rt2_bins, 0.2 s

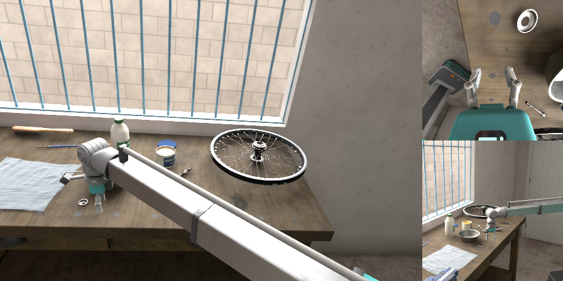R 1054 172 44, 0 1 -100, 81 -58 -1, 42. Camera 360 443 695, 59 -64 -49, -69 -71 9

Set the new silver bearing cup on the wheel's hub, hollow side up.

0 152 134 128 128 128 128 103
